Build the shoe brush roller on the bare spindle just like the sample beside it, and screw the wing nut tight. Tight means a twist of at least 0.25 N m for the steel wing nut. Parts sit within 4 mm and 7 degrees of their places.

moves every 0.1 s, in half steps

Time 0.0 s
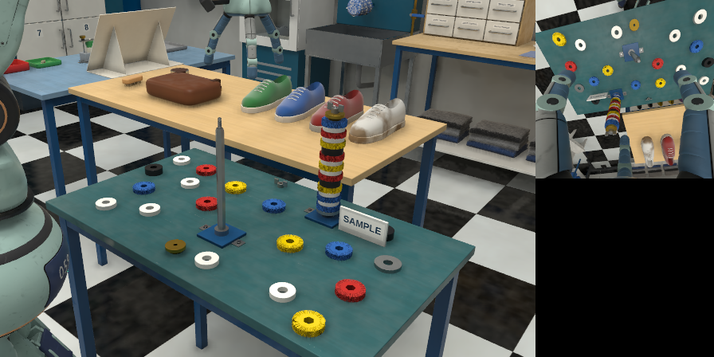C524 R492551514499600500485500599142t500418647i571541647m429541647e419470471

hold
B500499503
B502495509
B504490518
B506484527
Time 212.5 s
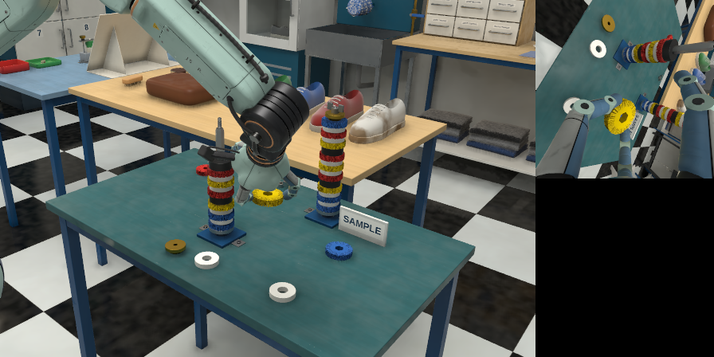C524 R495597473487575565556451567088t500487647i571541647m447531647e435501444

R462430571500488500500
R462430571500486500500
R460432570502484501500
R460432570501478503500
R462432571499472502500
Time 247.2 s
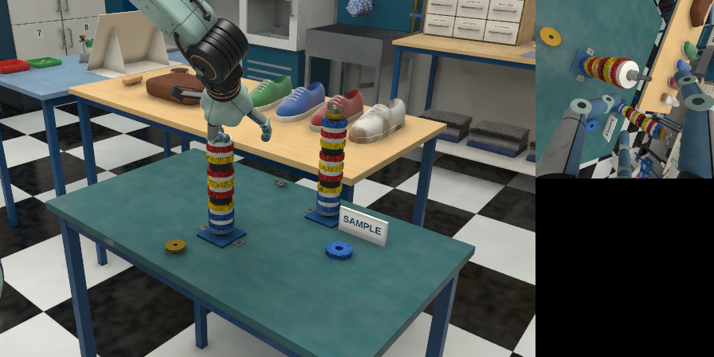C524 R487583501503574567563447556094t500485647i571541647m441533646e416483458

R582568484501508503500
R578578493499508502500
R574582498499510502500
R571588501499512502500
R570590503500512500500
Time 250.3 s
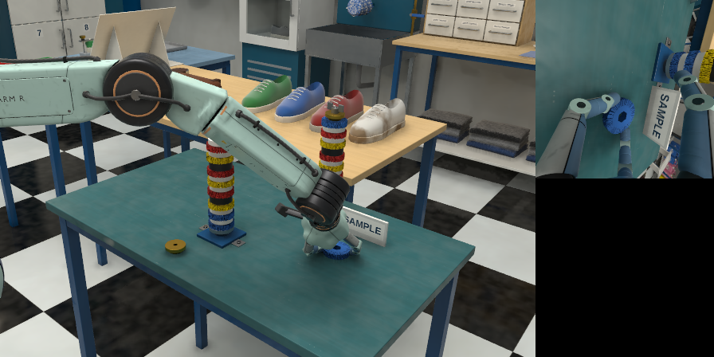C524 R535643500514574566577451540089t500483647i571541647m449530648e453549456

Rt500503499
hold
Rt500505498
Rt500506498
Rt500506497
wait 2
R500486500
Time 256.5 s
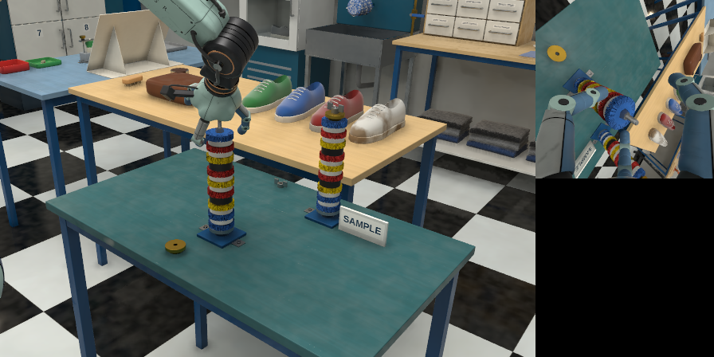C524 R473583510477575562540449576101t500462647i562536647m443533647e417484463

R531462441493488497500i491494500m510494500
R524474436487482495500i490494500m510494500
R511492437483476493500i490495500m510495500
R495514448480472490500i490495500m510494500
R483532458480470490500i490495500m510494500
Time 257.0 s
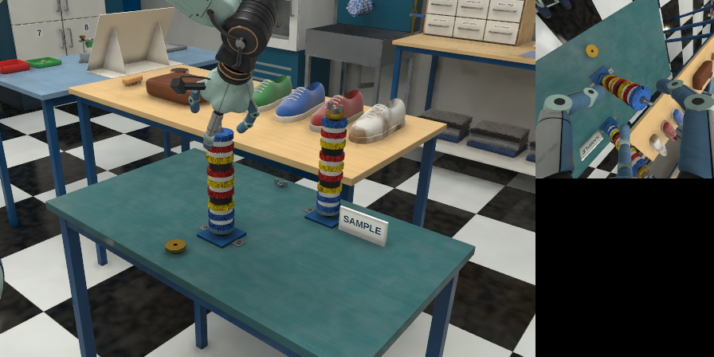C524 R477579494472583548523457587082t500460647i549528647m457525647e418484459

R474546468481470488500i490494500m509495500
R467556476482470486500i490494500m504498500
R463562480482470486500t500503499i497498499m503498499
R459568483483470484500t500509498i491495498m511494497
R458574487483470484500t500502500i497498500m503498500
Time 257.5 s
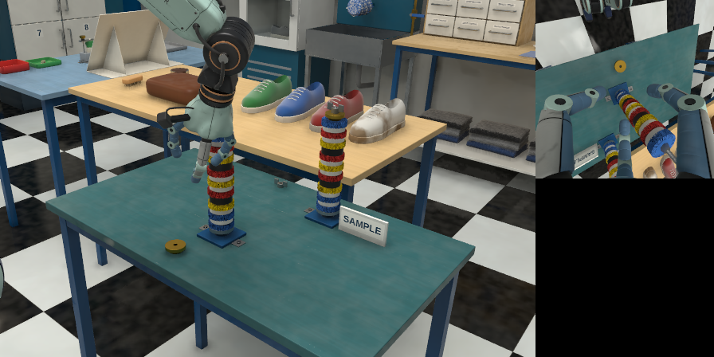C524 R468595486473593526492471595062t500464646i537521646m467519646e416483462

R456580492483470482500t500496501m498501501
R458586498486470481500
R459588505488470482500
R465586516489470480500t500499500
R472582527489470480500
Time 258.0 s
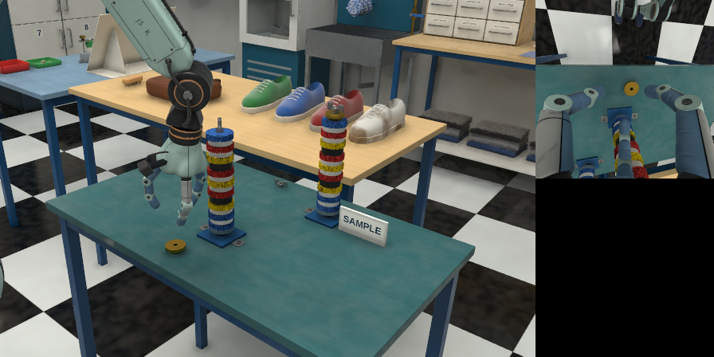C524 R458618486484598508461486591064t500460647i535520647m466520647e417486470

R480574539491472481500
R485566546493472480500
R490552541496478483500
R493536532498484488500
R496524520499490493500
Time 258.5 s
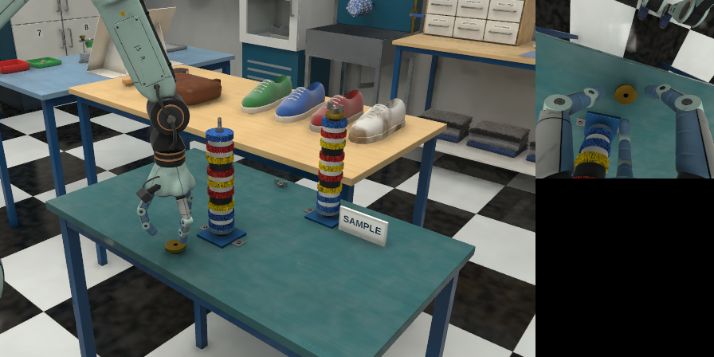C524 R454634496498600500440499580064t500460647i535520647m465520647e420493481

R497514512
hold
R501502503
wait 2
R500500500
hold
R500502500
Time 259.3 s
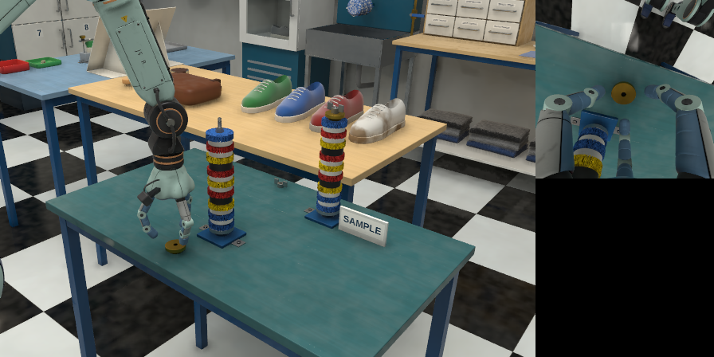C524 R454636498500600500439500579064t500460647i535520647m465520647e420494483

R502508501
R504516500
R504526500
R504532500
R502528501
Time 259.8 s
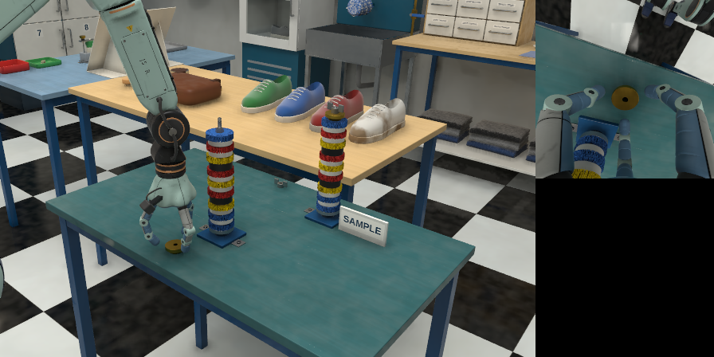C524 R455642498500600500439500579064t500460647i535520647m465520647e423499484

R500520500
R500510500
hold
hold
Rt500506500i495497500m505497500
Rt500512500i490494500m511494500
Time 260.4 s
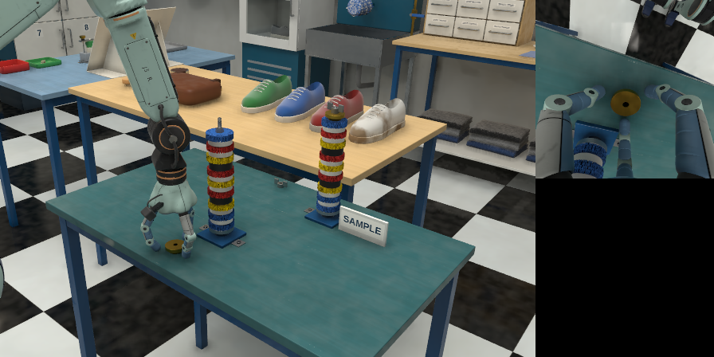C524 R455644498500600500439500579062t500461647i534520647m466519647e425501485

Rt500512500i489494500m511494500
Rt500511500i490494500m510494500
Rt500504499i495497498m505497498
Rt500506497i491495496m509495496
Rt500511495i485491493m515491493
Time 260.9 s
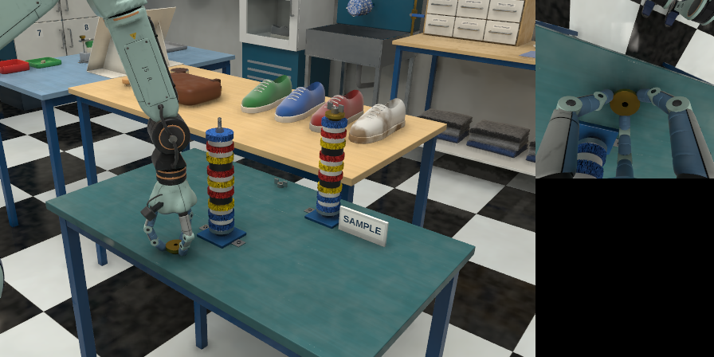C524 R455644498500600500439500579038t500473646i524514646m477513646e424501485

Rt500512495i485491493m515491493
R500500500
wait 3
R500486500500496500500
R502470501500492500500
R504444502500484500500
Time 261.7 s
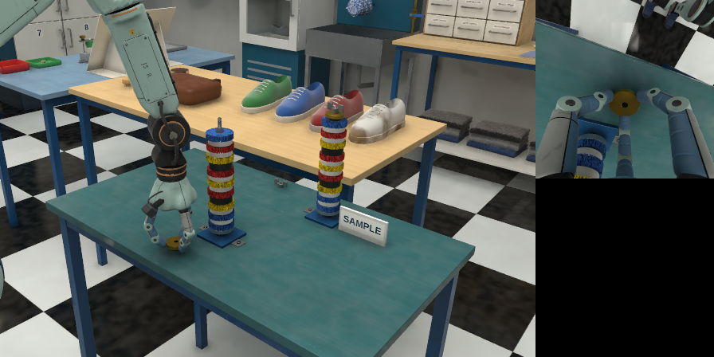C524 R455641498500600500437500578037t500474646i523513646m478513646e423498484

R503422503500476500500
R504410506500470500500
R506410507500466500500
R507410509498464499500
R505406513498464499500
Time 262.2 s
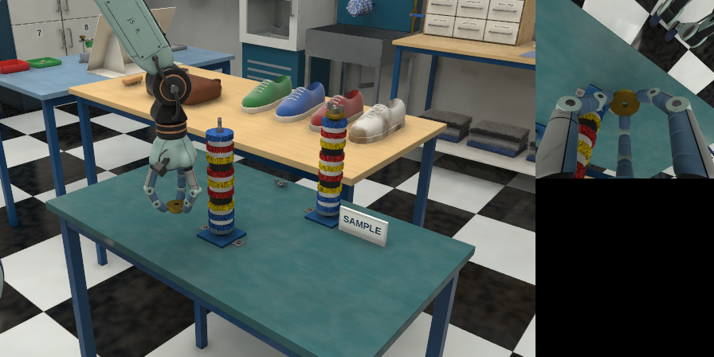C524 R457618499500600500418500557037t500474646i523513646m478513646e410484478

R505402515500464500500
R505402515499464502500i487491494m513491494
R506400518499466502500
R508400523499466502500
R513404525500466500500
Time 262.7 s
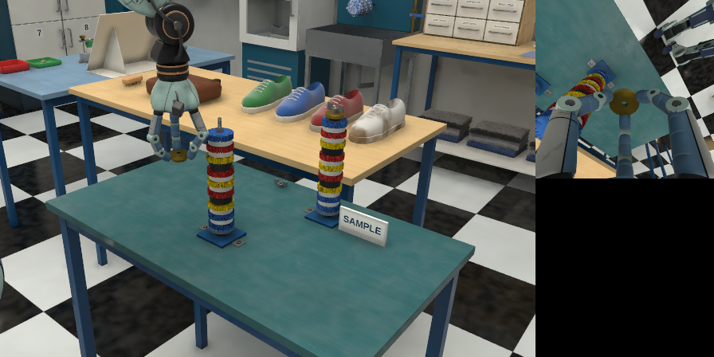C524 R458591504500600500404500527036t500473646i522514646m479513646e397475472

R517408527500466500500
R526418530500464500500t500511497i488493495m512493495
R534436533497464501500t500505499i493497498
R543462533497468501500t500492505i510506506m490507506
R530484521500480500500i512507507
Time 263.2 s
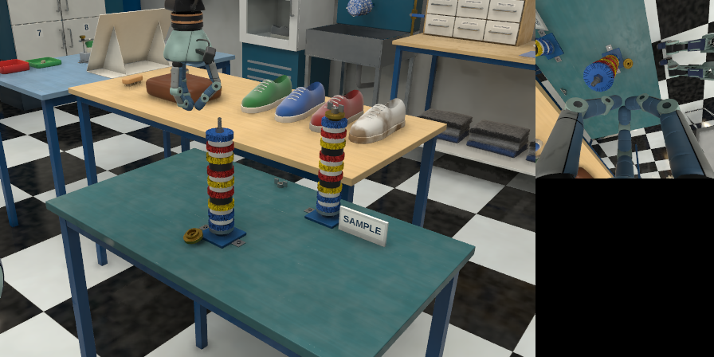C524 R466572512500600499400500494009t500485643i510506641m491505641e396474472

R512498507
hold
R498500499500500500500t500497500i503502501m497502501
R493504497499504502500t500495500i505503500m495503500
R485512494497508501500
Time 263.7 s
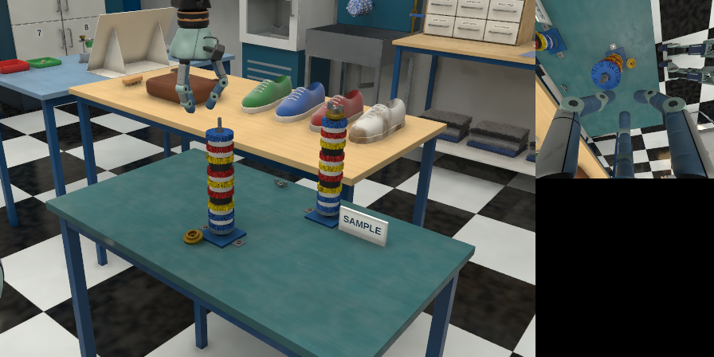C524 R467572513500600500400500492034t500475647i521512647m479512647e397475473

R474522489495516502500t500497500m497502500
R469528485493526506500
R469530485492532510500
R474532485491534511500
R477530486491534511500
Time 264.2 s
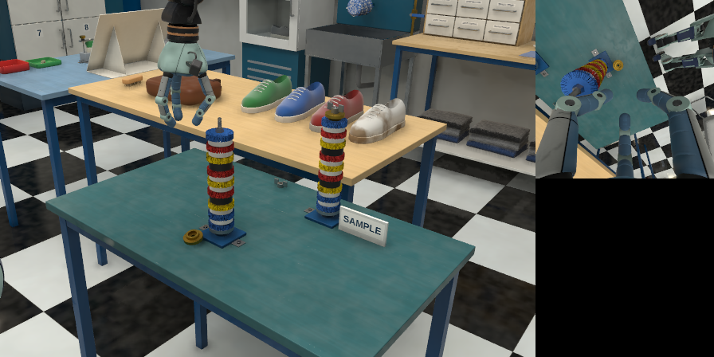C524 R459579509493600494401494516040t500472647i524514647m476514646e397475474

R479528487491536511500
R480526490493536512500
R484526491494534510500
R487526490494534510500
R487526490495536513500
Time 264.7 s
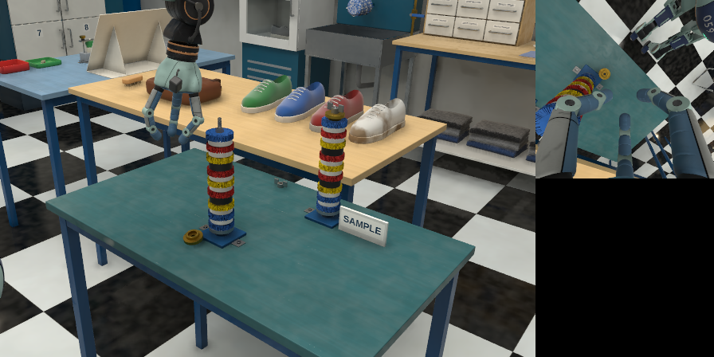C524 R454586506480598491413487548040t500472647i524514647m476514646e402478475

R489524491497536514500
R490524492497534514500
R490524492498534514500
R490524492498536514500
R493524491501536513500
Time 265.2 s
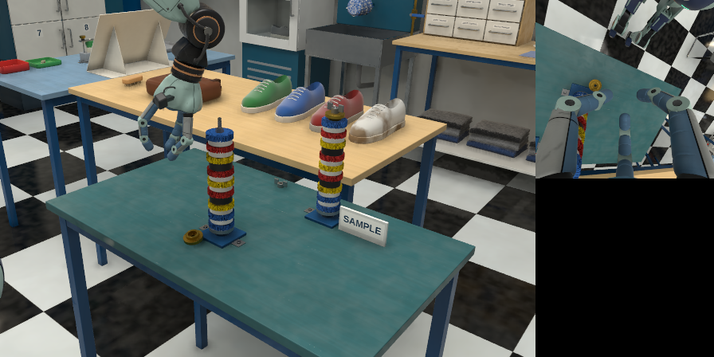C524 R451593504466594497436479574040t500472647i524514647m476514646e408482476

R494524493501534513500
R494522493501534513500
R496522494503536514500
R496524494504536512500
R498524495504534512500
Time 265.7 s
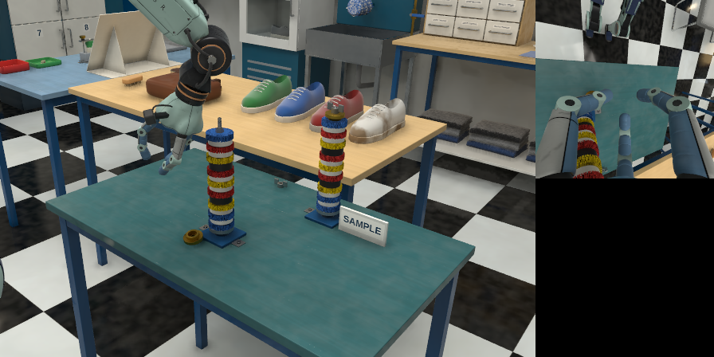C524 R449598503456589511464472589040t500472647i524514647m476514646e415485473

R498522495505534513500
R499522493505536513500
R500522496506536511500
R500524496508534512500
R502522496509534510500
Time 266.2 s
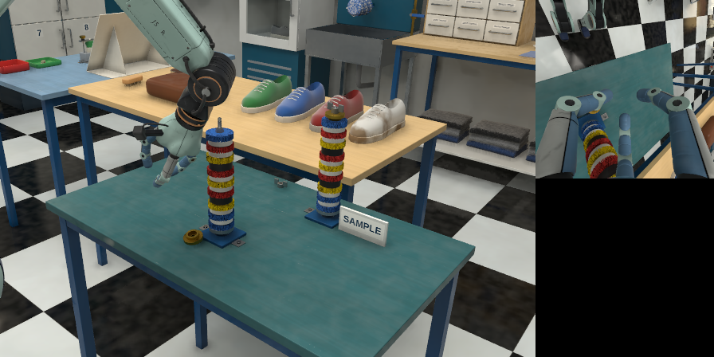C524 R449605502453582532501464593040t500472647i524514647m476514646e420489470

R502522496509536510500
R502522496509536510500
R502524496510536508500
R501524498511534509500
R503524499511534509500
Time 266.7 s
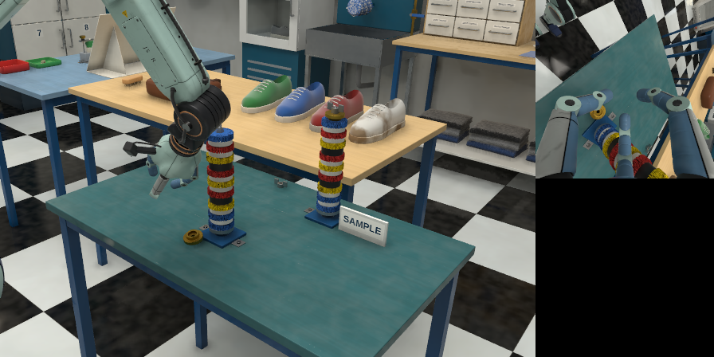C524 R449610502459575552532459585040t500472647i524514647m476514646e425492465

R503522499512536507500
R503524499513536505500
R503524499511534505500
R503524499511534505500
R503526499514536503500
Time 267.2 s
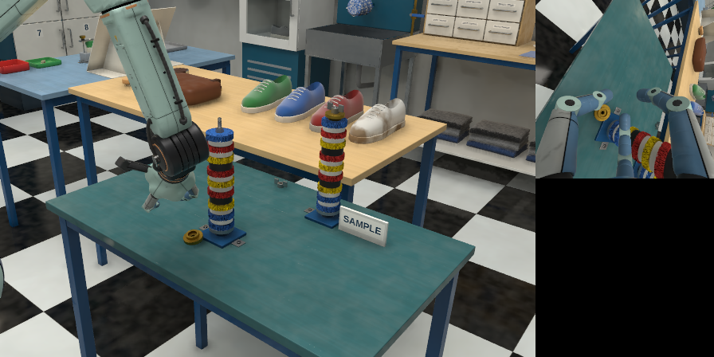C524 R451617503476565572562453563040t500472647i524514647m476514646e430496460

R503526499514536503500
R502526501514536502500
R504526502514534502500
R504528502514534502500
R504532502513536499500
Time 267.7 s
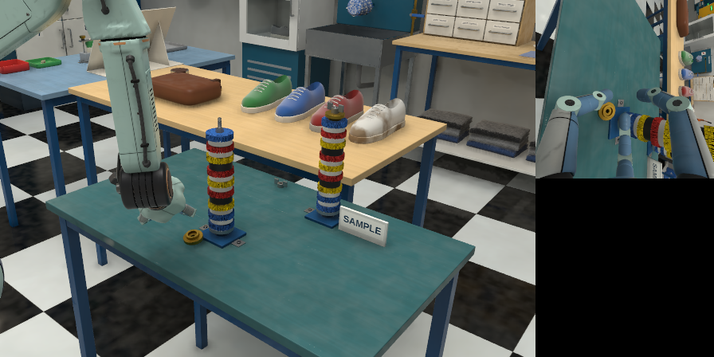C524 R452623503498555583578449536040t500472647i524514647m476514646e437504457

R504534502514536497500
R503536503514534497500
R506538502512530498500
R506534502508524497500
R504526502505518498500
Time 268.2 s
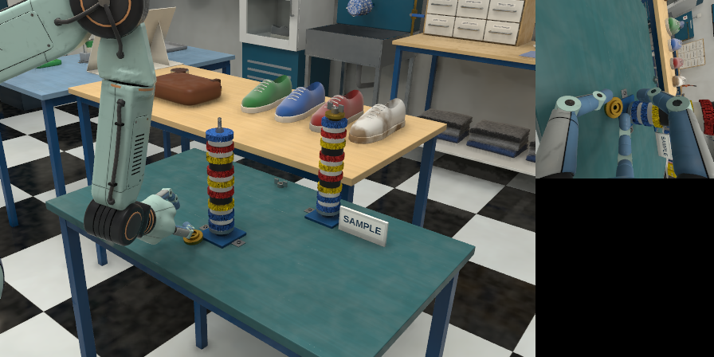C524 R455633504527545585583445503040t500472647i524514647m476514646e445518459

R502518501504512500500
R502512501
R502508501501502498500
hold
hold
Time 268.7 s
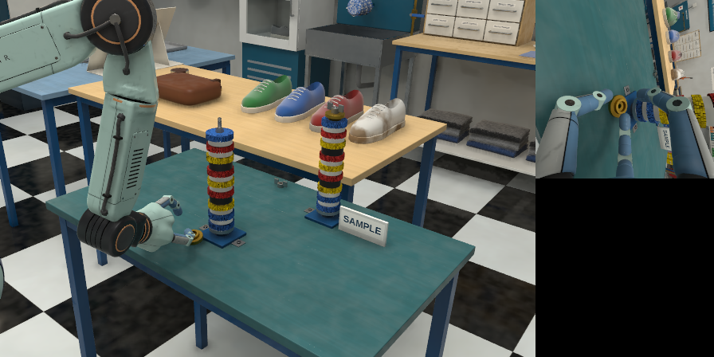C524 R455636504532543584583444497040t500472647i524514647m476514646e447523460

Rt500503500i505503500m496502500
Rt500504502m495503500
Rt500504501i506503500m495503500
Rt500506500i506504500m496502500
Rt500508499i506504500
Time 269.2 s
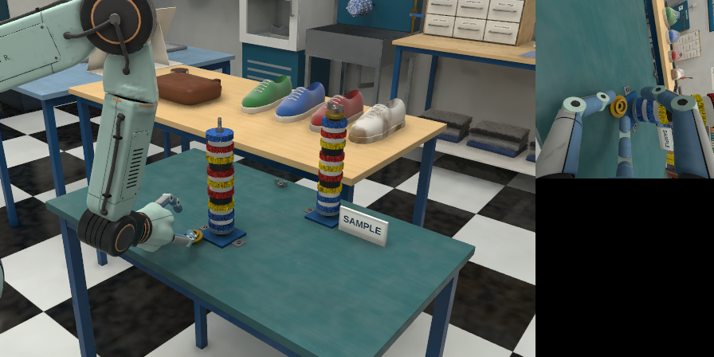C524 R455636504532543584583444497045t500476648i530517647m471517646e447523460

Rt500507499i506504500m498501500
Ri506503500
hold
Rt500501500
hold
hold
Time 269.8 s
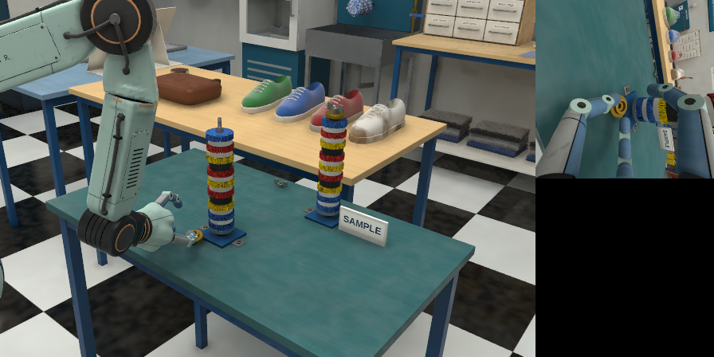C524 R455636504532543584583444497048t500484647i538522647m469518647e447523460

R508504508500500496500
R515508515499500491500
R519514521498500488500
R519518521498500488500
R514518514
